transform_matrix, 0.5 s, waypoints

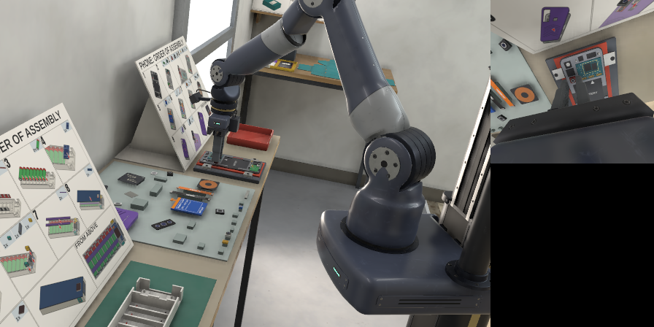R 355 -388 37, 0 0 -100, -36 -93 0, 16. Base. Camera 589 927 584, -21 -90 -39, -98 17 14
matrix: 0.935 -0.355 0.001 0.355 -0.355 -0.935 0.004 -0.388 0.000 -0.004 -1.000 0.037; gripper: 0.016
base: 0.000 0.000 0.000

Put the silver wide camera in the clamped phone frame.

matrix: 0.630 -0.777 0.001 0.361 -0.777 -0.630 -0.001 -0.263 0.001 0.000 -1.000 0.054; gripper: 0.019
